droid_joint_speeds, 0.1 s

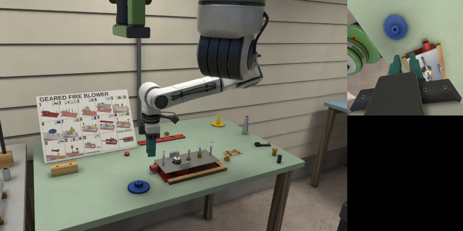R joints 57 77 -120 136 59 -80 10, 675 29 140, 0 0 -100, 97 -25 0, 22. Torso joints 564. Base. Camera -158 402 609, 82 -46 -33, -48 -88 4

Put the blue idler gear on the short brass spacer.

[-0.10, -0.19, -0.13, -0.10, -0.20, -0.01, 0.17, 0.45, 0.000, 0.000, 0.000, 0.00]
